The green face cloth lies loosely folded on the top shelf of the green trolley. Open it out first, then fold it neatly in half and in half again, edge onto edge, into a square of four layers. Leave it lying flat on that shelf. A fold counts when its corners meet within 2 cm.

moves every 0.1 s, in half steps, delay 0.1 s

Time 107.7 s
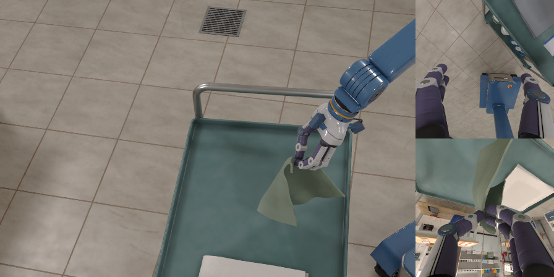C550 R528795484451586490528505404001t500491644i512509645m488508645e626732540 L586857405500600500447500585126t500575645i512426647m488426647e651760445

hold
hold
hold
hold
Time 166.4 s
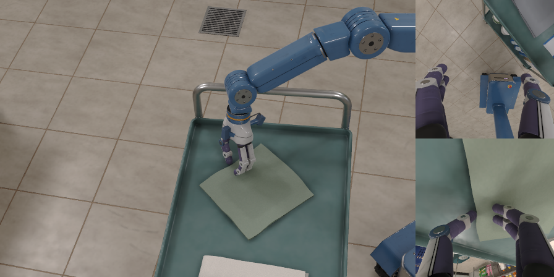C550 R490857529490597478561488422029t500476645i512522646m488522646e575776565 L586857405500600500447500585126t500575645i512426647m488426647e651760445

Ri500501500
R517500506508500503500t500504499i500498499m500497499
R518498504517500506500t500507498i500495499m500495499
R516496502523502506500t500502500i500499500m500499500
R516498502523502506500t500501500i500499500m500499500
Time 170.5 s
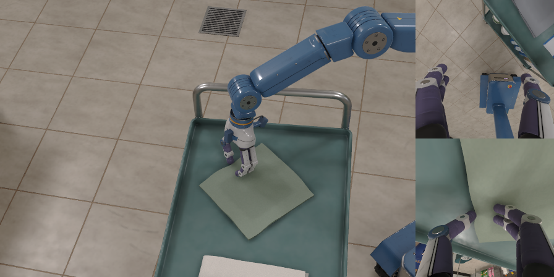C550 R491857529488598485561495421029t500477645i512523646m488523646e576774562 L586857405500600500447500585126t500575645i512426647m488426647e651760445

Rt500510497
Rt500506499i500495499m500495499
Rt500501501i500498501m500499501
Rt500499501i500499501
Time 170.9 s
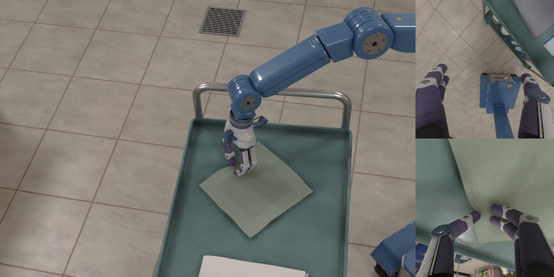C550 R491857529488598485561495421016t500484643i512518644m488516644e576774562 L586857405500600500447500585126t500575645i512426647m488426647e651760445

Rt500498501m500501501
Ri500500501
Rt500498501
Ri500501501m500501501
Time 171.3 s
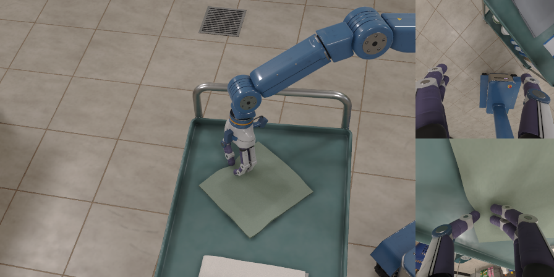C550 R491857529487598485561495421018t500482644i512518646m488516646e576774562 L586857405500600500447500585126t500575645i512426647m488426647e651760445

R514500509
R512496509
R512490507
R513486505
R514486507t500499501
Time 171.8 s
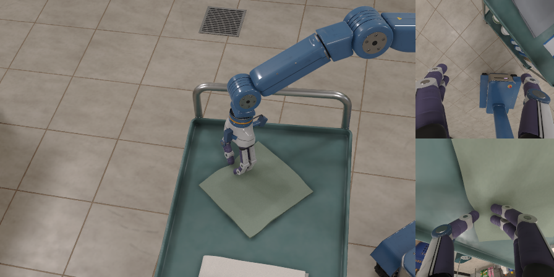C550 R491856529488598485561495421019t500481645i512519646m488517646e576774562 L586857405500600500447500585126t500575645i512426647m488426647e651760445

R511492510500500500500t500498501i500502500m500502500
R507496515499500502500t500496500i500503500m500504500
R507500517t500490500i500509500m500511500
R507500517499502502500t500490500i500509500m500510500
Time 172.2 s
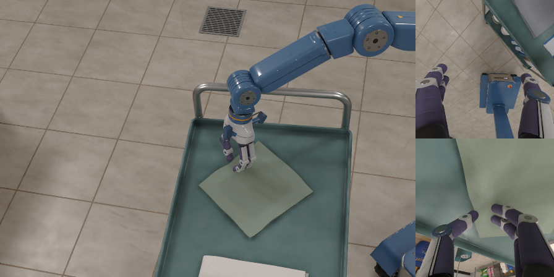C550 R490854530487598484561496421023t500479645i512520646m488519647e576773563 L586857405500600500447500585126t500575645i512426647m488426647e651760445

R508500513
hold
hold
hold
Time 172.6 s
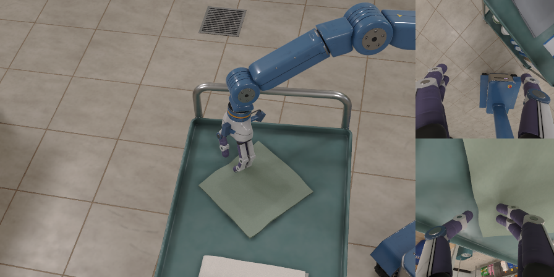C550 R489854531486598484561496421042t500470645i512529646m488529647e576773564 L586857405500600500447500585126t500575645i512426647m488426647e651760445

R514506507
R514510507
R512512507
R512512507
R512510507
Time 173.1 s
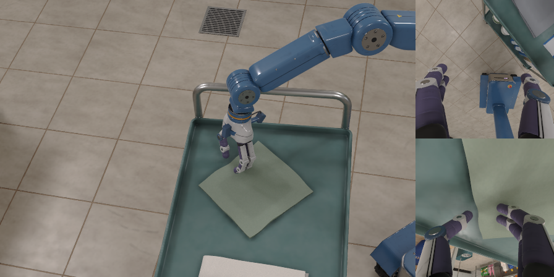C550 R489855531486598484561496421042t500470645i512529646m488529647e576773564 L586857405500600500447500585126t500575645i512426647m488426647e651760445

R512506507
R513502505t500504499i500497499m500497499
Rt500504500i500496500m500496500
R514500503498500499500t500503500i500498500m500497500
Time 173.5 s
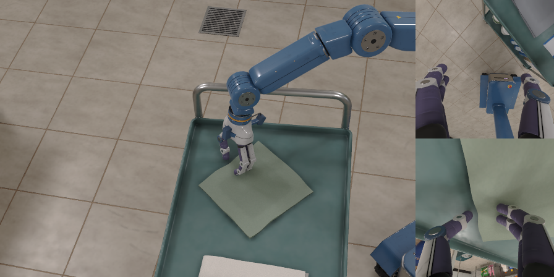C550 R490857531486598484561496421041t500470645i512528646m488528646e576774564 L586857405500600500447500585126t500575645i512426647m488426647e651760445

R514500503t500503501i500497501m500497501
R514502503501500498500t500503500i500497501m500497500
R516500502t500503499i500499500
R516500502509502499500t500503500i500496500m500496500
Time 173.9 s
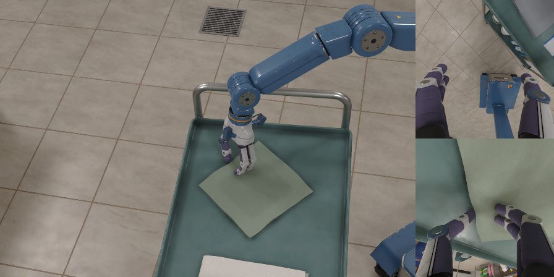C550 R490857530487598483561495421033t500475645i512525646m488524647e576774564 L586857405500600500447500585126t500575645i512426647m488426647e651760445

R515500501516502502500t500503499i500499500m500497499
R516500497523500506500t500508498i500495499m500494498
R520500499527500508500t500513496i500491498m500491497
R518500502519502505500m500492498
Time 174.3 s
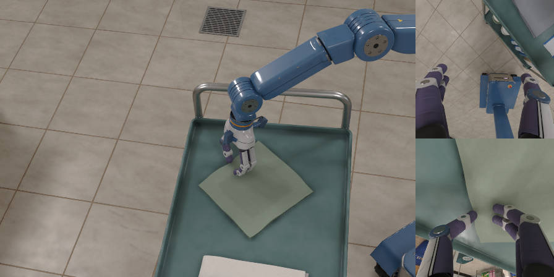C550 R491857529485599493561504421024t500479644i512521646m488520646e577774560 L586857405500600500447500585126t500575645i512426647m488426647e651760445

Rt500496503i500500502m500502502
Rt500492504
hold
Ri500503501
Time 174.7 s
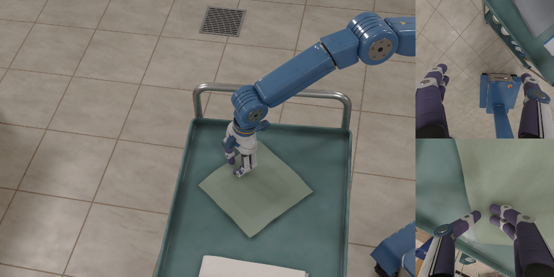C550 R491856529482598501561512421017t500483645i512516646m488517646e578773557 L586857405500600500447500585126t500575645i512426647m488426647e651760445

hold
R514500507i500503501
R514492507
R516486508t500489500i500515500m500511500
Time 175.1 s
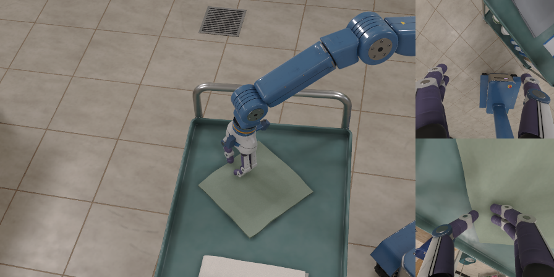C550 R491856529482598501561512421021t500480646i512518647m488519647e578773557 L586857405500600500447500585126t500575645i512426647m488426647e651760445

R516482508t500477500i500524500m500523500
R519486507t500471500i500528500m500529500
R524492504501500498500i500520499
R527498501499500496500
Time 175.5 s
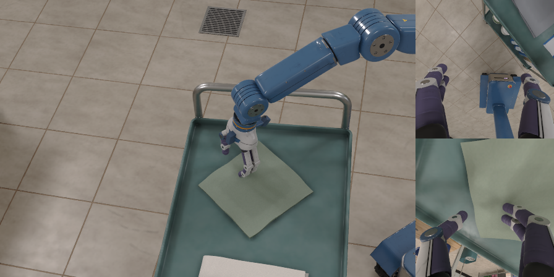C550 R491852529482598501561512421071t500456646i512543648m488543647e578771557 L586857405500600500447500585126t500575645i512426647m488426647e651760445

R529500498500500494500
R529502496i500501500
R531502496500500494500
R531502496
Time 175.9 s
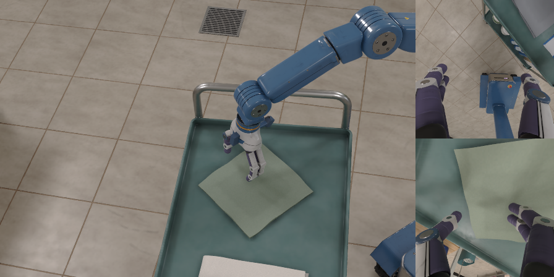C550 R495851527485599501561510422084t500449646i512550646m488550647e579769557 L586857405500600500447500585126t500575645i512426647m488426647e651760445

R529502496499500496500
R527502497500500494500
R527500497
R527500497499502496500
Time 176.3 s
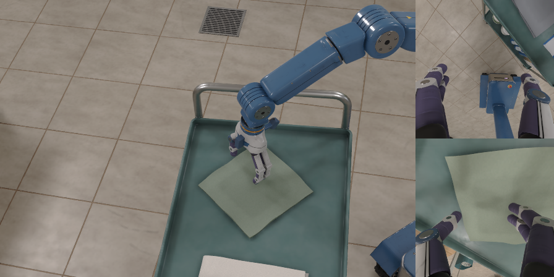C550 R499851524489599500562507422084t500449646i512550647m488550647e580768556 L586857405500600500447500585126t500575645i512426647m488426647e651760445

R527500495500502494500
R525498494500500494500
R525500494
R527500495499500496500
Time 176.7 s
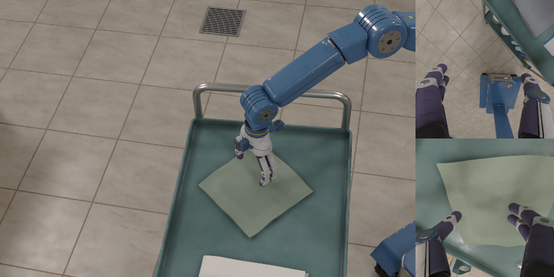C550 R503852522493600500562505422084t500449646i512550647m488550647e581766555 L586857405500600500447500585126t500575645i512426647m488426647e651760445

R525498496499500496500
R523498495499500496500
R524498494499500496500
R525500494499500496500
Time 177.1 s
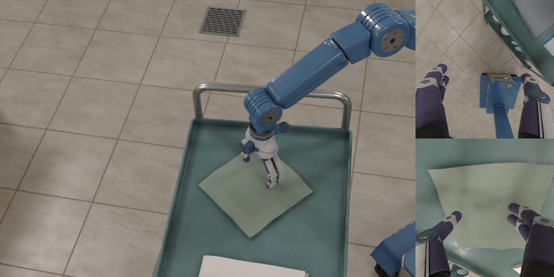C550 R507852520496600500562503422084t500449646i512550647m488550647e582765554 L586857405500600500447500585126t500575645i512426647m488426647e651760445

R525500494499500496500
R518504496501500496500
R510516502
R507522505
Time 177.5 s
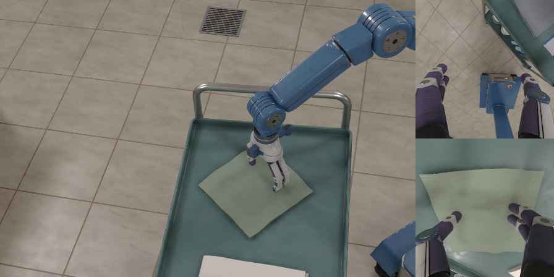C550 R510853518499600500563501422084t500449646i512550647m488550647e583764552 L586857405500600500447500585126t500575645i512426647m488426647e651760445

R506520506
R508512507500498500500
R513504511500494500500
R518500515500490500500
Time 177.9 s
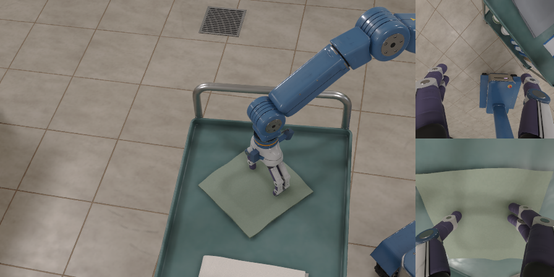C550 R510857518499600500564501423084t500449646i512550647m488550647e582766552 L586857405500600500447500585126t500575645i512426647m488426647e651760445

R520500520499486502500
R523500523500484500500
R523500523502482501500
R524500521502480501500
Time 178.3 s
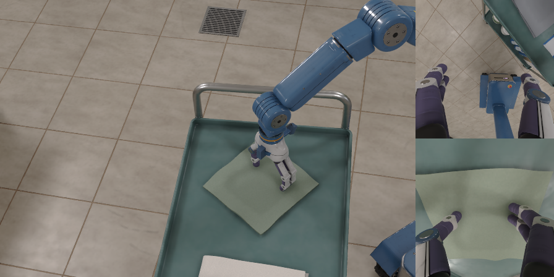C550 R514857522499600500571500430084t500449646i512550647m488550647e584762555 L586857405500600500447500585126t500575645i512426647m488426647e651760445

R524500521502482501500
R522500521502482501500
R522500521500482500500
R520500520500484500500
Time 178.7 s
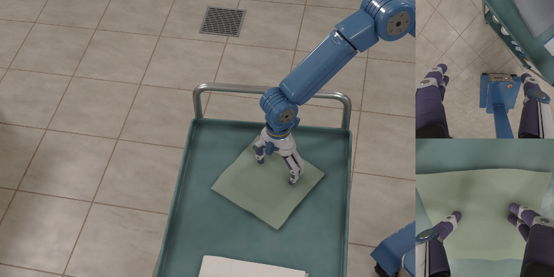C550 R518857525499600500581500441084t500449646i512550647m488550647e585757558 L586857405500600500447500585126t500575645i512426647m488426647e651760445

R517500519502488501500
R512496513502492501500
R508490507
R505482504
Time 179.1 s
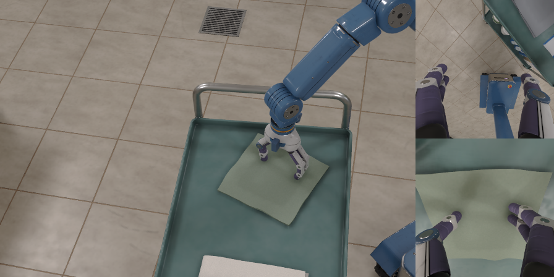C550 R521857528500600500585500448084t500449646i512550647m488550647e586754561 L586857405500600500447500585126t500575645i512426647m488426647e651760445

R503474503
R503478503
R503488503
hold
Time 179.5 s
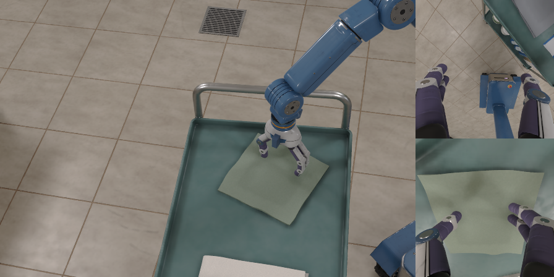C550 R521853528499600500585501448084t500449646i512550647m488550647e588752562 L586857405500600500447500585126t500575645i512426647m488426647e651760445

hold
hold
R501496504499506502500t500513500i500488500m500488500
R498494506499514502500
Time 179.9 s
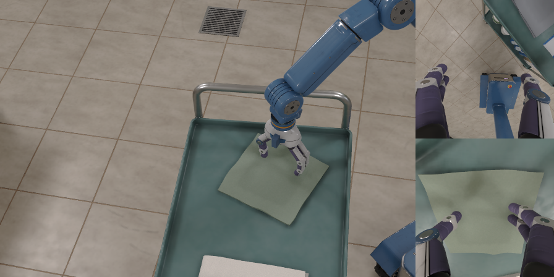C550 R521853528499600500585501447083t500449646i512549647m488550647e588752562 L586857405500600500447500585126t500575645i512426647m488426647e651760445

R494492506500522500500i500488500m500488500
R489490507500528500500i500495500m500495500
R487488508499534502500t500503500i500496500m500496500
R487488508501536503500t500503499
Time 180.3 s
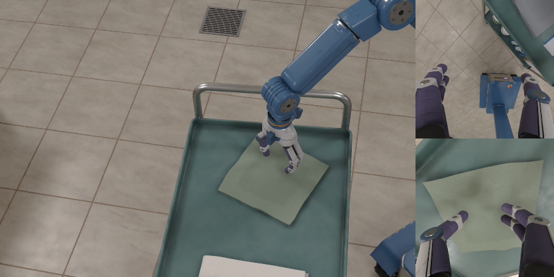C550 R518851528499600500575501433059t500461646i512537647m488537647e587753562 L586857405500600500447500585126t500575645i512426647m488426647e651760445

R487488508502536501500t500501500i500499500m500499500
R487488506499538502500t500506499i500495499m500495499
R485488505499538502500t500501500i500499500m500499500
R487490508499538502500
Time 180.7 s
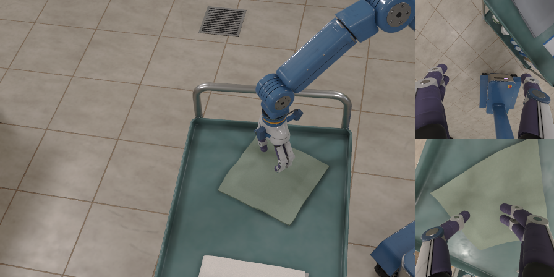C550 R514849529498600500553501415051t500466645i512534646m488534646e586754562 L586857405500600500447500585126t500575645i512426647m488426647e651760445

R487494508499538502500t500498500
R487498508499536502500i500501500
R487498508499536502500
R487498508499538502500
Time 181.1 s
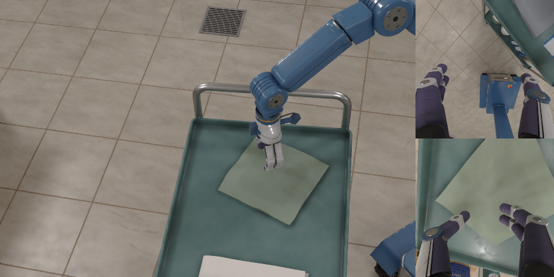C550 R510848530497600500529501404053t500464645i512534647m488534647e585756562 L586857405500600500447500585126t500575645i512426647m488426647e651760445

R487498508499538502500
R487498508499538502500
R487496506499538502500
R489494507499536502500
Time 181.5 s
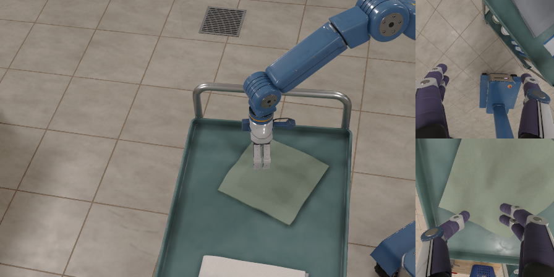C550 R506848530497600501500501400053t500464645i512535647m488534647e583760561 L586857405500600500447500585126t500575645i512426647m488426647e651760445

R489492507499536502500
R488494509499538502500
R490494509499538502500
R490494509499536502500
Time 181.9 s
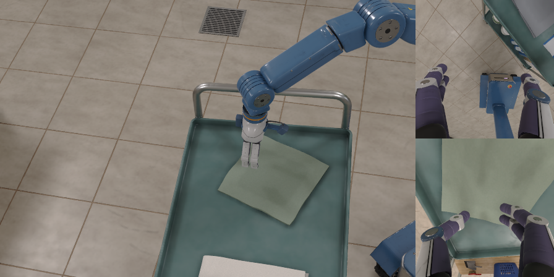C550 R502847531496600501473500404053t500464645i512535647m488534647e581763560 L586857405500600500447500585126t500575645i512426647m488426647e651760445

R495494509499532502500
R499496508499528502500
R502496507499520502500
R504496508500514500500
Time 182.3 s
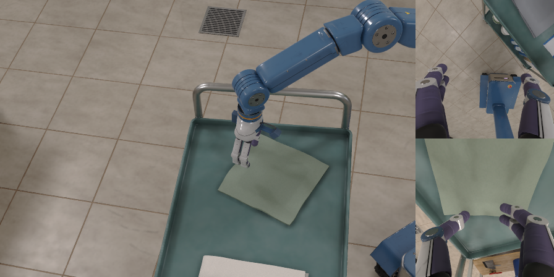C550 R500847531496600502452500412053t500464645i512535647m488534647e580766559 L586857405500600500447500585126t500575645i512426647m488426647e651760445

R508500507500508500500
R512502507500504500500
hold
hold
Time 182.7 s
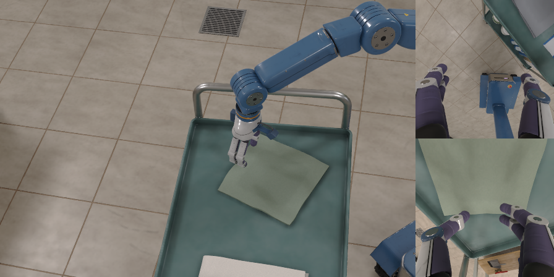C550 R499846531496600502448499415053t500464645i512535647m488534647e579768559 L586857405500600500447500585126t500575645i512426647m488426647e651760445

R509516512502500501500
R503530516501500503500
R500540517501502503500
R503540516501502503500
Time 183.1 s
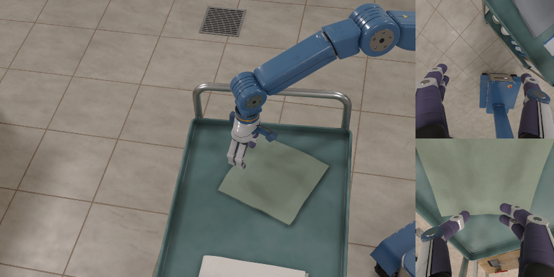C550 R497850533494600502448499415053t500464645i512535647m488534647e579769559 L586857405500600500447500585126t500575645i512426647m488426647e651760445

R509534512
R512524509m500499500
R512512507t500504500i500497500m500497500
R514506507501500498500i500495500m500495500
